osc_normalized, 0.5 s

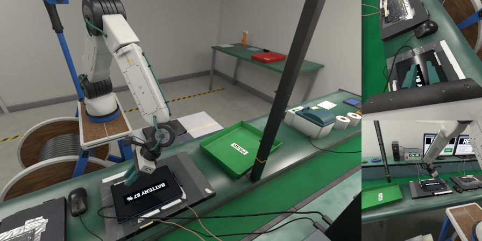R 253 -564 856, -66 8 -75, 15 99 -2, 26. Camera 233 -1031 1394, 37 74 -56, 89 -45 0

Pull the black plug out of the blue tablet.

[-0.055, -0.158, -0.021, 0.047, 0.092, 0.183, 0.53]
